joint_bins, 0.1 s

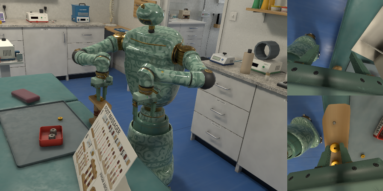R joints 88 17 -76 97 121 -127 -137, 489 -40 879, 0 -1 -100, 98 -20 0, 26. L joints 92 50 -77 98 124 -119 -23, 536 274 896, 0 1 -100, 94 -34 0, 88. Torso joints 235. Base. Camera 1511 901 1463, -78 -51 -37, -57 82 8

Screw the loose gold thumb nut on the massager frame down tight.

134 129 121 129 127 137 165 47 128 128 128 128 128 128 128 203 128 128 128 128
